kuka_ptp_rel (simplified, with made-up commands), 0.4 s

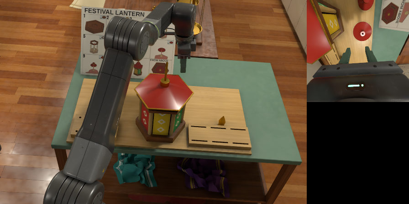R joints -10 57 42 -5 80 72, 751 37 196, 3 -8 -100, 88 48 -1, 46. Torso joints 441. Base. Camera -237 -355 1039, 63 32 -71, 51 -86 6

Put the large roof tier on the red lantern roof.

PTP_REL {A1 -1.02, A2 7.02, A3 -0.60, A4 -0.17, A5 -6.33, A6 1.59}
